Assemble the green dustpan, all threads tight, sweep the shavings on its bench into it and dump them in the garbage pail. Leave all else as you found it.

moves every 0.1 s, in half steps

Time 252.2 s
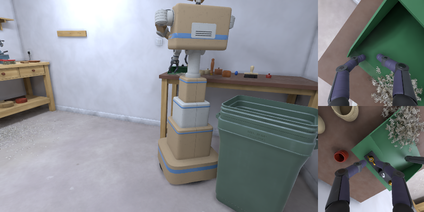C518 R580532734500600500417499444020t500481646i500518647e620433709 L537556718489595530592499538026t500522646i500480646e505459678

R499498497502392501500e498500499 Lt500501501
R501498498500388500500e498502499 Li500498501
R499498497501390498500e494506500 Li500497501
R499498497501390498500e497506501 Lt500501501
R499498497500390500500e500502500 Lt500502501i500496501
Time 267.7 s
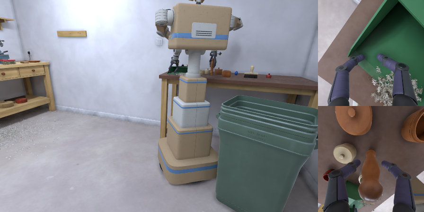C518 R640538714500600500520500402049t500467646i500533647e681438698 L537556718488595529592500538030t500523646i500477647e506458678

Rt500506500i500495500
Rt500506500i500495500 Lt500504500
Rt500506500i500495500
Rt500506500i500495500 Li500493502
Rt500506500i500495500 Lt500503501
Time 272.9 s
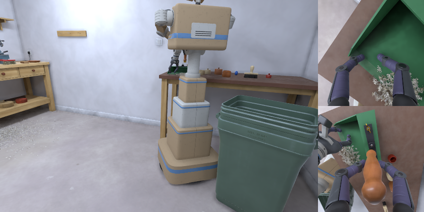C518 R570509735502600501560498580025t500481646i500523646e611418702 L537556717488595528593500538030t500523646i500476647e506458678

hold
L499508497i500501500
Lt500501501
hold
R498498499 Li500502500
R492502505501502498500 Lt500502501
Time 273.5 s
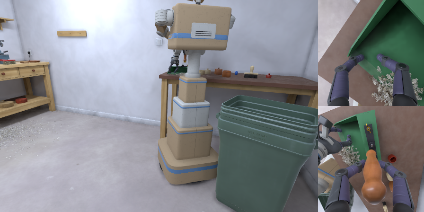C518 R569509735502600501560498580025t500481646i500523646e611418702 L537556717488595529593500538030t500522645i500476646e506458678

R485506512501504498500 Li500503500
R484506513500506500500
R484506513502506501500 Lt500503501
R488504509502504501500 Li500503500
R492500504
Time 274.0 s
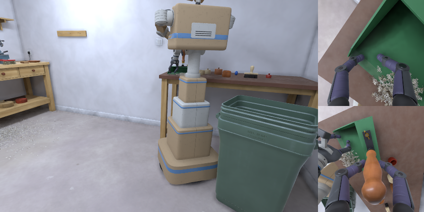C518 R565511738502600502564497577025t500481646i500523646e604423700 L537556717488595529593500538030t500523645i500476646e506458678

R497498501502502501500 Lt500503502
Li500504500
R503502499
R503508499
R501510498 Lt500504502
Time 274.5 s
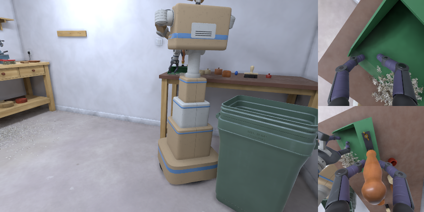C518 R565513739502600502564497576024t500482646i500523646e604424700 L537556717489595529593500538028t500522646i500478646e506458678

R501508496
R501512496
R501514496 L499508497499500502500i500501501
R501514496 Lt500505502
R501512496
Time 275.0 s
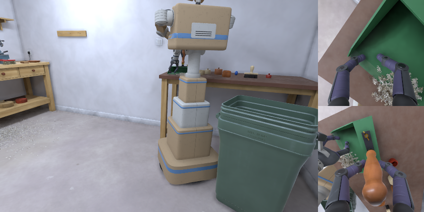C518 R565515739502600502564497577024t500482645i500523646e603425700 L537556717489595529593500538027t500523646i500479647e506458678

Li500500501
Li500499500
R500500500500508500500 Lt500505501
R500500500500546500500 Lt500506501i500498500
R499500502500588500500
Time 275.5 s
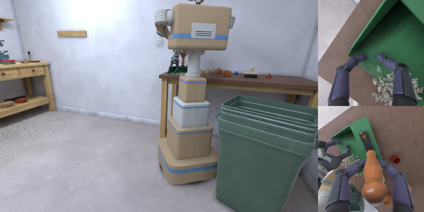C518 R565515739503600502580497560024t500482645i500523646e603426700 L537556717489595529593500538027t500523646i500479646e506459678

R499500502500608500500 Li500498501
R499500502502614501500 Lt500506502
R500500500502614501500 Li500497501
R502500501500610500500t500526488i500458477e487516495
R502500501500614500500e492506497 Lt500507502i500496501
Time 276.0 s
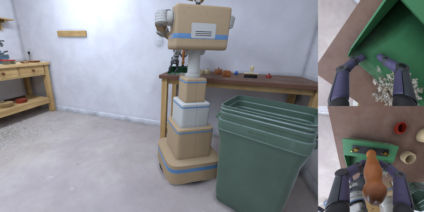C518 R565515739503600499592497461024t500482645i500523646e599433700 L537556717489595529593500538027t500523646i500479646e506459678

R502500501502612501500e499504497
R503500499502612501500e501508503
R503500499500612500500e499508502 Li500496502
R503500499500612500500e505502504 Li500495502
R503500499502612501500e512498507 Lt500508503
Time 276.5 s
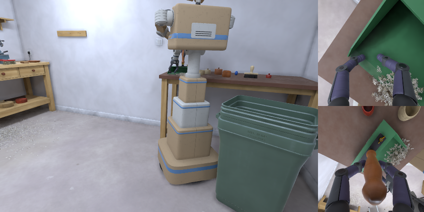C518 R565515740501600498512498401024t500482645i500523646e600433700 L537556717489595529593500538028t500523646i500478646e506459678

R503500497502612501500e511500504
R503500497500614500500e509502505
R503500497500612500500e512502509 Li500495502
R503500497500612500500e512498507
R502500494500612500500
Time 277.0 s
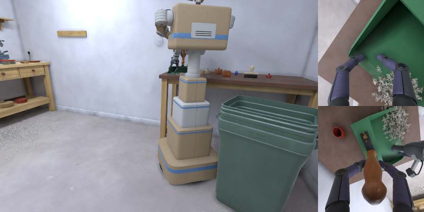C518 R566515740499600499421498439024t500482646i500523646e604432702 L537556717489595529593500538028t500523646i500478647e506458678

R502500494502614501500e514504507 Lt500509502i500495501
R501500496502614501500e514500507
R500500496500612500500e504496501 Li500494501
R500500496500612500500e502498501
R500500496500614500500e502498501
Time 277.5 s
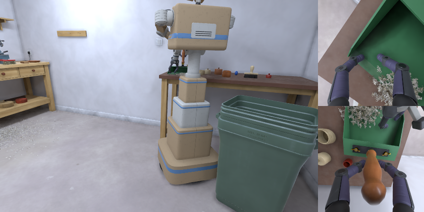C518 R566515739499600501408498539024t500481646i500522646e607431704 L537556717489595529593500538030t500523646i500476647e506459678

R500502496502614501500 Lt500509502i500496501
R498502495502612501500e494504498
R497500497499614502500 Li500497501
R497500497499606502500
R499500497500566500500
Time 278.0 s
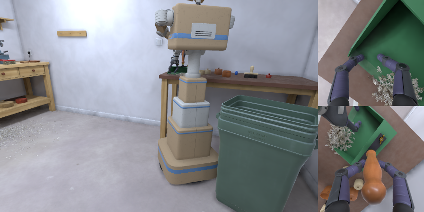C518 R566515739500600502481498598024t500481646i500522646e606433703 L537556717488595529593500538031t500523646i500476647e506459678

R499502497500522500500 Li500498501
R499500497502504501500
hold
hold
R501502498t500521491i500467484 Lt500508502i500498501
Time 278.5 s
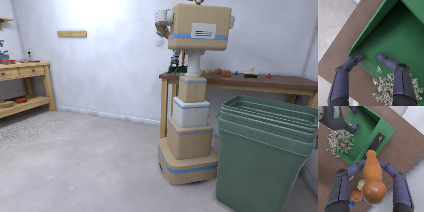C518 R566515739500600503486498599024t500481646i500522646e606433703 L537556717488595529593500538031t500524646i500476647e506459678

R501502498500496500500t500507498i500488497
R499500497500494500500t500499500i500501500 Li500499501
R498500499500484500500t500497500i500503500 Lt500507502
R500498500499448497500t500496500i500505500
R501496498499408497500t500492500i500507500e494480493
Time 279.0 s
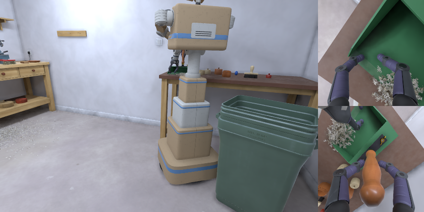C518 R565515739501600502458499591034t500476646i500526646e604433703 L537556717488595529593500538031t500524646i500476647e506459678

R501494498498390499500t500491500i500503500
R503494499498390499500t500494500 Lt500506502i500499501
R503496499498390499500t500499500
R503496499498388499500 Li500500501
R501496498498386499500e493496495
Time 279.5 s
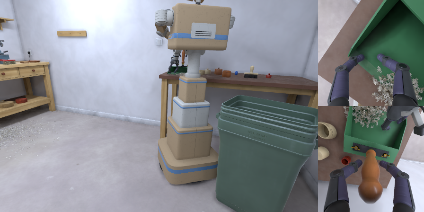C518 R566515739501600500400501509042t500470646i500529646e604427702 L537556717488595529593500538031t500524646i500476647e506458678

R501498498498388499500t500501500e494504498
R501498498500386500500e496502499 Lt500505502
R501498498500388500500e496502499 Li500500501
R501498496500388500500e496502499
R501498496500388500500e496502499
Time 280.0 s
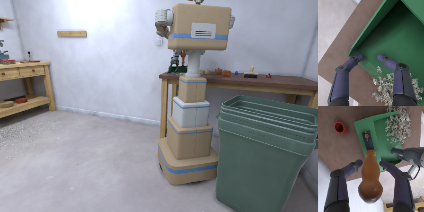C518 R565515739500600500445500417041t500471646i500529646e604427701 L537556717488595529593500538031t500524646i500476647e506458678

R503496497500390500500e499508502
R503498499500390500500 Lt500505502i500501500
R501498498500388500500e496502499
R501498496500388500500e496504499
R501498496500388500500e494504498 Li500502500
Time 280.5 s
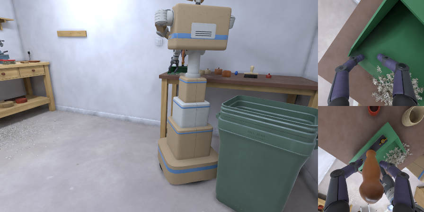C518 R565515739500600500545500411041t500471646i500529646e604427701 L537556717488595529593500538031t500523646i500476647e506458678

R501498498500386500500e496502499
R501498498500388500500e494502498 Lt500505501
R501498496500386500500e497508501
R501496496500390500500
R503498499500386500500e498502499 Lt500504502i500502500
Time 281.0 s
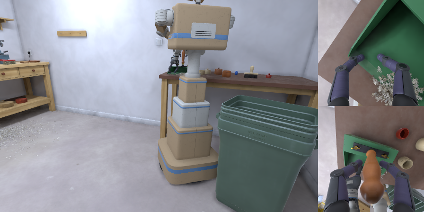C518 R565514739501600500600499495041t500471646i500529646e604427701 L537556717488595529593500538031t500524646i500476647e506458678

R503498499500388500500e494504498
R501498496500386500500e496502499 Li500503500
R501498496500388500500
R501498498500396500500
R501498496498434499500
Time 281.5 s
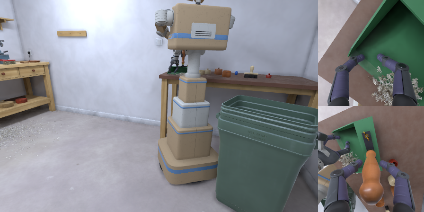C518 R565514739501600500558499581041t500471646i500529646e604425701 L537556717489595529593500538030t500523646i500477647e506458678

R501496496500476500500
Lt500504501
R503498499
hold
hold
Rt500505500i500495500
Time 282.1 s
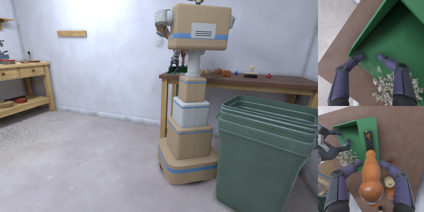C518 R565514739501600500555499584041t500471646i500529646e604424700 L537556717488595529593500538030t500523646i500477647e506458678

hold
Rt500505500
Rt500505500i500495500
Rt500505500
Rt500501500i500495500
R503498499t500506498i500492498
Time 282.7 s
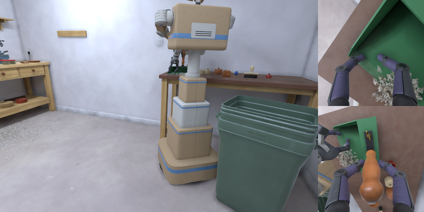C518 R565514739501600500555499584028t500477646i500522647e604424700 L537556717488595529593500538030t500523646i500477647e506458678

Rt500517493i500476490
Rt500527487i500464481
Rt500529486i500461479
Rt500529486i500461479
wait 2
Lt500503502
R503496499500526500500
R503496499500570500500
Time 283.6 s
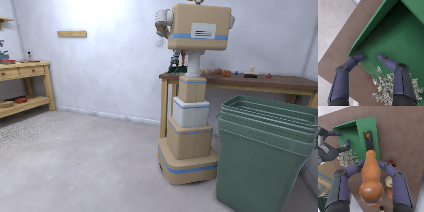C518 R565515739501600500561499579025t500479645i500520646e604424701 L537556717488595529593500538029t500523646i500477647e506458678

R503496499500602500500
R503496499500612500500
R503496497502614501500 Li500503499
R503496497502612501500 Lt500504501
R503496497500612500500
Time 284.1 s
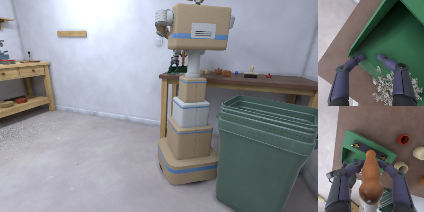C518 R566515739500600500600500491025t500479645i500520646e604430702 L537556717489595529593499538027t500522646i500479646e506458678

R501496496500614500500e492516499 L498508495i500501500
R501496496500614500500e494504498
R501496496500612500500e494502498 Lt500505502i500499501
R501496496500612500500e496502499
R501496496500612500500e493502495 Li500498501
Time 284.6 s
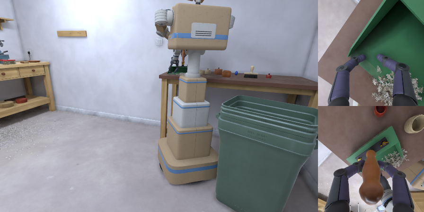C518 R566515739500600500540500408025t500479645i500521646e604432702 L537556717489595529593499538026t500523646i500480646e505458678

R501496498501614498500e492500497 Li500497501
R501496498503612499500
R501496498502612501500e498504499 Li500496501
R501496496500612500500e498498499 Lt500505502
R501496496500612500500e496502499 Li500495501
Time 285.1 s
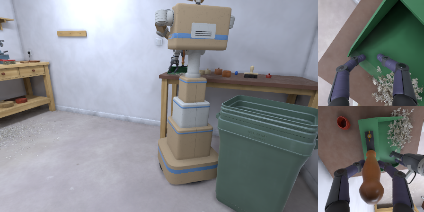C518 R566515739500600500439500420025t500480645i500521646e604431702 L537556717489595529593499538027t500523646i500479646e505459678

R501496496502614501500e498506499
R501496496502614501500e497500497
R501496496500610500500e493498495
R501496496500612500500e491502495 Lt500505502i500497502
R501496496500616500500e494506498 Li500497501
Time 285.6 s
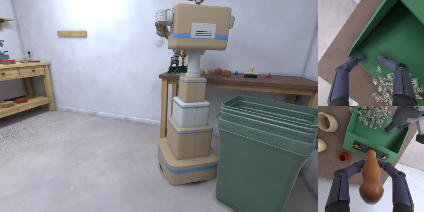C518 R566515740500600500401500514025t500480645i500521646e604431702 L537556717489595529593499538030t500523646i500477646e505458678

R501496496500614500500e494506498 Li500497501
R501496496501612498500e496502500 Lt500505501
R501496496501614498500e494500498
R501496496500614500500
R502496494500588500500
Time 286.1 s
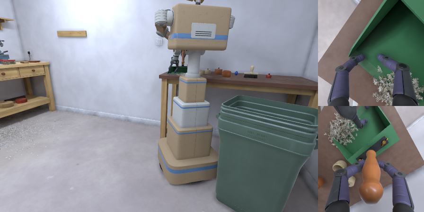C518 R566515740500600500464500593025t500480645i500521646e603432702 L537556717489595529593499538030t500524646i500477646e505459678

R502496494500542500500 Lt500504501
R502496494500510500500
Lt500503502
hold
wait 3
R502494494 Lt500503501
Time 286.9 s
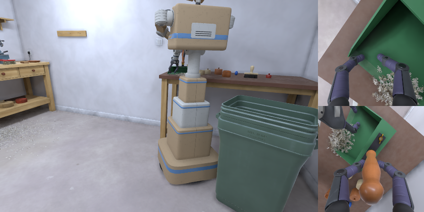C518 R566515739500600500482500598025t500480645i500521646e603433702 L537556717489595529593499538030t500523646i500477647e505459678

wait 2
Rt500515495i500478492
R502496494500496500500t500501500i500499500
R502496494500494500500t500498500i500502500
R502496494500484500500t500496500i500504500 L498508495
R504498495500448500500t500494500i500505500
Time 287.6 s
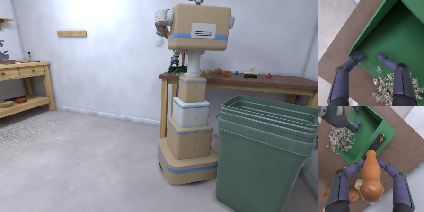C518 R566515739500600500476500597031t500477646i500524647e604433702 L537556717489595529593499538030t500523646i500477646e505459678

R503498497500410500500t500494500i500506500e503484499
R501498496500392500500i500503500 Li500498502
R501498496500390500500
R501498496500388500500
R501498496498388499500
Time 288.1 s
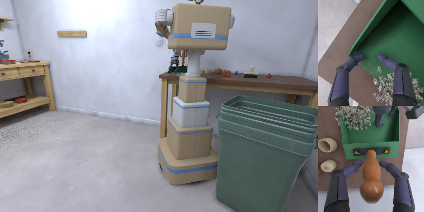C518 R566515739500600500407500537041t500471646i500528647e605428702 L537556717488595529593500538030t500524646i500477647e506458678

R501496496500388500500e491496495
R500496496500390500500e496504499
R501498496500388500500e497510501 Lt500502501i500497501
R501498498500390500500
R501498498500390500500e496502499
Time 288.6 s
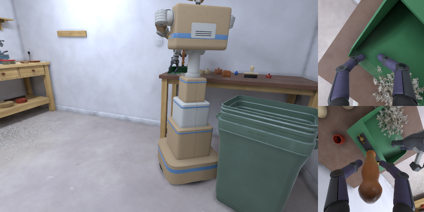C518 R566515739500600500421500438041t500471646i500528647e605427702 L537556717488595529593500538030t500524646i500477647e506458678

R501498496500386500500e494504498
R501498496500388500500e494504498
R501496496500392500500e496502499
R501496496500392500500e494504498
R501498498500390500500e494504498
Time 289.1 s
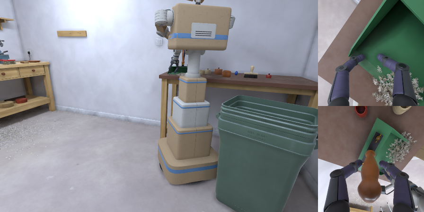C518 R566515739500600500515500401041t500471646i500528647e605427702 L537556717488595529593500538030t500524646i500477647e506459678

R501498498500388500500e494504498
R501498496500390500500e497508501
R500498496500388500500 Lt500502501
R501498498500390500500e498502499
R501496496500390500500e498504499
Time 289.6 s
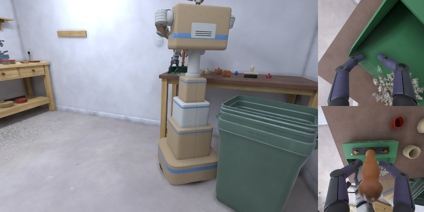C518 R566515739501600500593499464041t500471646i500528647e604426701 L537556717488595529593500538030t500524646i500477647e506458678

R501498496500390500500e499508502
R501498498500388500500 Li500498501
R501498496500386500500e494502498 Li500498500
R501498496500388500500
R501498496500396500500
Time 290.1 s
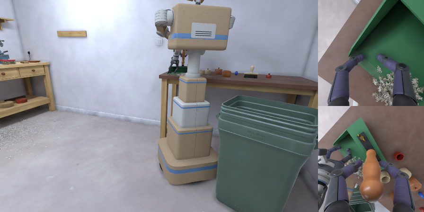C518 R566515739500600500578499563041t500471646i500528647e605426701 L537556717489595529593500538030t500523646i500476647e506459678

R501496496500436500500
hold
hold
R501498498500500500500 Li500499501
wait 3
Li500499501
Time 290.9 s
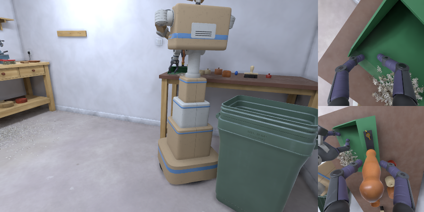C518 R566515739501600500557499582041t500471646i500528647e605424701 L537556717489595529593499538030t500523646i500476646e506459678

R499500497
hold
R501498498 Li500500501
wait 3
R501498498t500505500i500495500
hold
